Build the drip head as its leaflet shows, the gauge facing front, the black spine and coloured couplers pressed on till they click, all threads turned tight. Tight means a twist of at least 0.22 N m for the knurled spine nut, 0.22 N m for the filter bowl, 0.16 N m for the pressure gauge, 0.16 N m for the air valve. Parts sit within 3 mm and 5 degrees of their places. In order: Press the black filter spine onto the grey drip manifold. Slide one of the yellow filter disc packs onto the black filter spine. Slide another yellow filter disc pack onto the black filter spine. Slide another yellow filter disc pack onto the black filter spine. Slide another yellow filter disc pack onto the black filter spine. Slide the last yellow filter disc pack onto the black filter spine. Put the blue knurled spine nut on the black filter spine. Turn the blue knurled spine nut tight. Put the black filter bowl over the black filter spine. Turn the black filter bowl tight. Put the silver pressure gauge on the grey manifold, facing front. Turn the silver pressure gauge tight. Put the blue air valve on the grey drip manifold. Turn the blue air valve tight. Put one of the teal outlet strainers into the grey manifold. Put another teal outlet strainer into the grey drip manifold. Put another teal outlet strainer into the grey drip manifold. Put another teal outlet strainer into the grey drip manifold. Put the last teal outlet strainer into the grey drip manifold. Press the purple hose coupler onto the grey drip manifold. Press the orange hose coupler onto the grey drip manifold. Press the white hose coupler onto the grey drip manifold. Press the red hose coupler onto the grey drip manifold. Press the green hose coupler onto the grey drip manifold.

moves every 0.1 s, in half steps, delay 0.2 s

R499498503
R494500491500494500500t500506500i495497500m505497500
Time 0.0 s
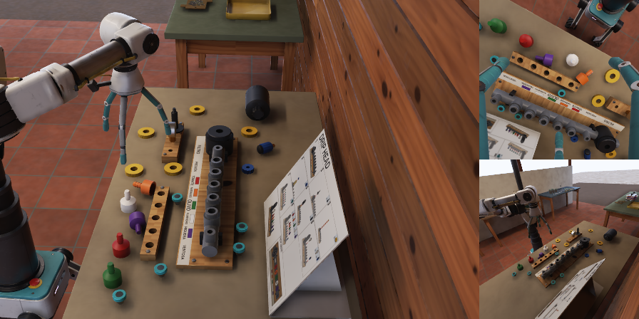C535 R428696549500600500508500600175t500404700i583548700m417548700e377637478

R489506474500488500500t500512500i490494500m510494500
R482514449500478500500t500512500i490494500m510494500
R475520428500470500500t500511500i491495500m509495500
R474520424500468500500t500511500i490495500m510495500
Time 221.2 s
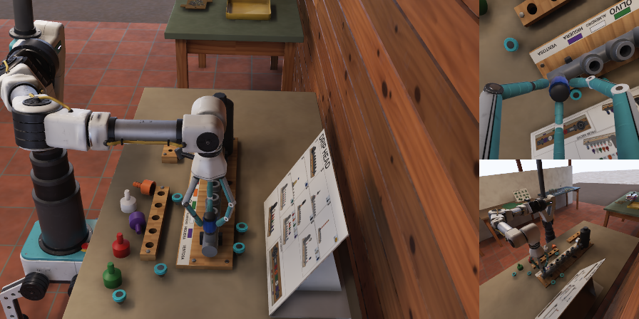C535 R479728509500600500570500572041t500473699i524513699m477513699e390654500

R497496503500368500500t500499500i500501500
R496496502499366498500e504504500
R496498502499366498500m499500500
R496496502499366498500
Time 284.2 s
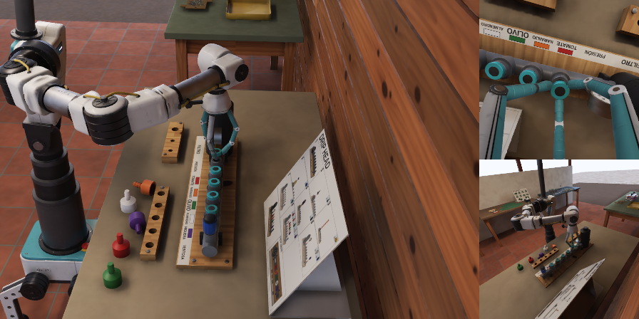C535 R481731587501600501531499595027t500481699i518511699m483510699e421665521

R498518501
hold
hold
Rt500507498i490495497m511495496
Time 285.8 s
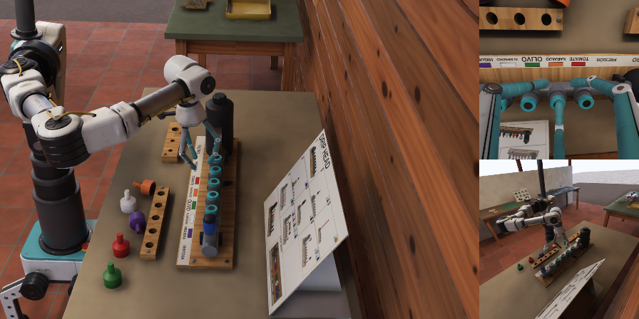C535 R462730565517598511560480577042t500474699i524514699m477514699e391669498

R391514385530550488500
R391516385532548487500e250524485
R391520385532548489500e249526514
R394526388534546488500e266528541
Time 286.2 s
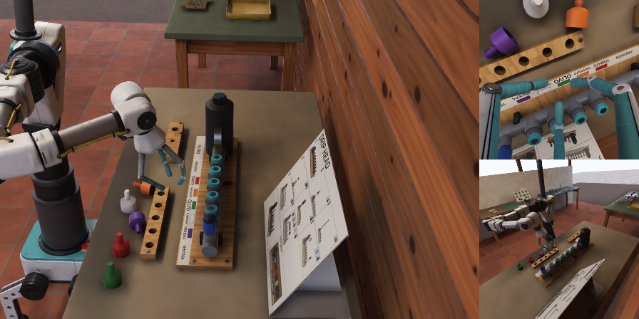C535 R446732547529593520576464554042t500473699i524514699m477514699e347673489

R401534394533542491500e301526557
R425544421526532494500e355522552
R451548449516520498500
R478536477508510499500
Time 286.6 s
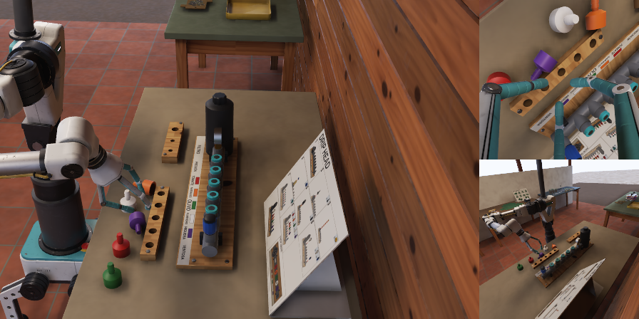C535 R429738529542586529584451524042t500473699i524514699m477514699e310678497

R493516492
hold
hold
hold
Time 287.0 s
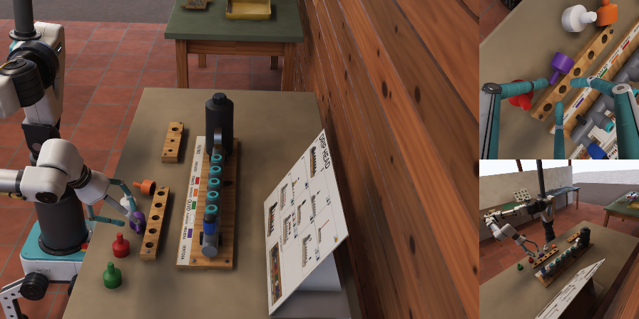C535 R426742525544585531584450518042t500473699i524514699m477514699e305679499

hold
hold
R501498502
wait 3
Rt500494501i492496501m508495501
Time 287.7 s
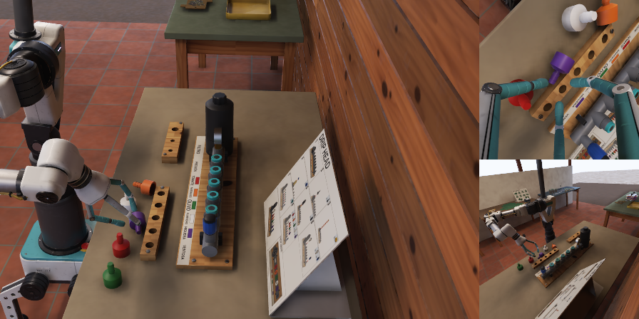C535 R426742525543585531585450519042t500473699i524514699m477514699e306678499

Ri493496501m507495501
Ri492495500m508495500
Ri493496500m506496500
hold
Ri497498500
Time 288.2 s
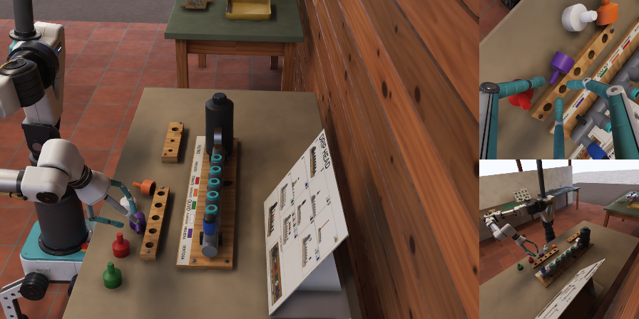C535 R426742525543585531585450519034t500467700i516509700m485509700e306678499

hold
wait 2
R506512509
R512524513
R518534517
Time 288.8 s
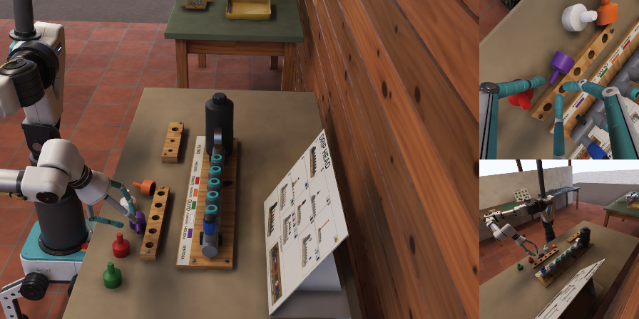C535 R427743525544585531584450519028t500467700i512507700m488506700e306678499

R518536517500498500500
R518536517e526508489
R517534515
R511522511
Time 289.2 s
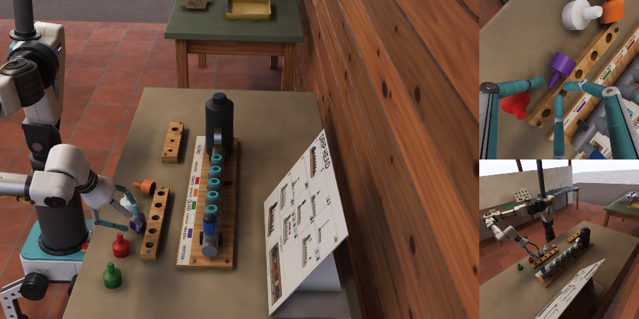C535 R430749528543585531584450519028t500467700i512507700m488506700e311678497

hold
hold
Rm500500499
hold
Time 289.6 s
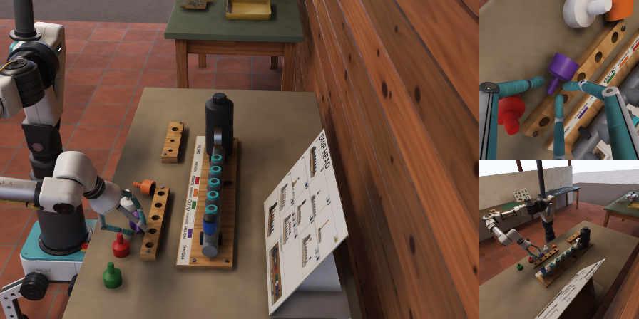C535 R432753529543585531584450519028t500467700i512507700m488507700e313679496

Rt500513500i498499500m499500499
Rt500514501m502499500
Rt500515501
Rt500516499
Rt500518497m501498500
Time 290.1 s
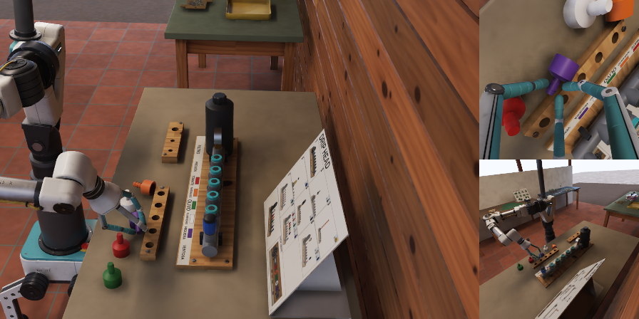C535 R432753529543585531584450519018t500479701i510506700m489507699e313679496

Rt500520495m502496500
Rt500522493i499498499m502492500
Rt500524492i498496499m502487499
Rt500526490i497493498m503482497
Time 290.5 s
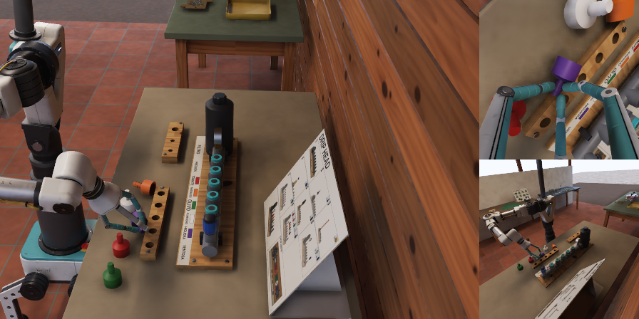C535 R431753529543585531584450519014t500488701i510508700m490510700e312679496

Rt500526489i497490497m503478494
Ri497487496m505476492
hold
hold
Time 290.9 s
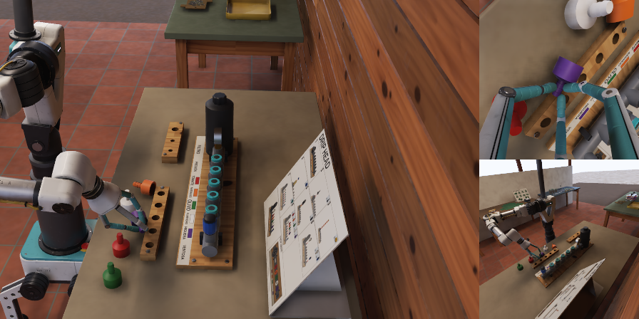C535 R431753529543585531584450520013t500489700i510508700m490510701e312679496

Rt500510497i499497500m501495499
R501494502t500517495i499495500m501492498
R491474495t500521494i498493500m501488498
R480452487t500523492i498490499m502484496
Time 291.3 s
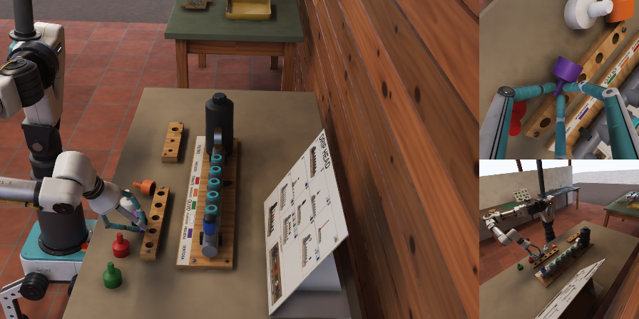C535 R431753529543585531584450520014t500488701i510508700m490510700e312679496

R471432482t500524491i497487498m503480496
R474424483497498499500t500526489i498482496m505476494e463504515
R496432491493490488500
R523446499485480474500
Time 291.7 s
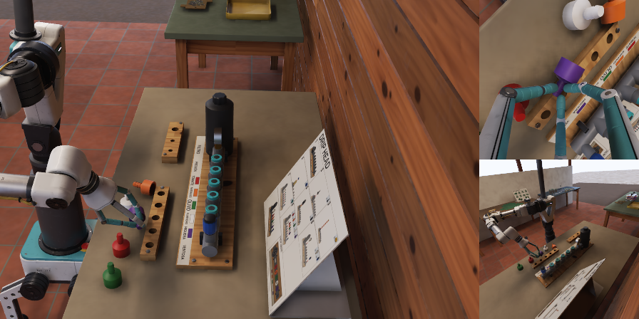C535 R427743526543585531584450520012t500491700i509510701m489510701e307678499

R552454507471466456500
R574452511459456441500e503536503
R587452512449452432500e505544502
R591454513443452428500e509544501
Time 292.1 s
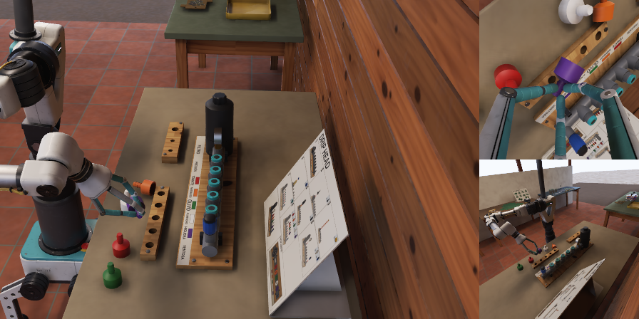C535 R436733526557577527565437543012t500492700i509510701m489510701e306682499

R592456514436454429500t500506498i501494497m502494498
R594458514433460430500t500510497i501491496m504490497
R594460514428466430500t500514495i503488495m505486495e531528492
R595464511426470431500t500520493i501484495m506482494e540526488
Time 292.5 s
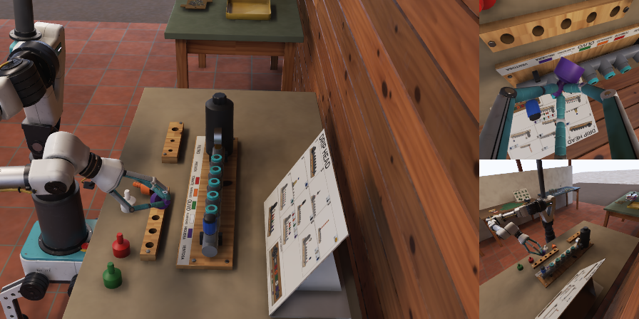C535 R452725527577560522525440576013t500491700i509510700m489510701e309688498

R591472513426476435500t500505498i499497499m502496498e552518483
R583482512431482442500t500495502i498505502m501504501
R557494512451490459500t500490504i498509504m499509503
R528498510475496480500t500491503m500508502
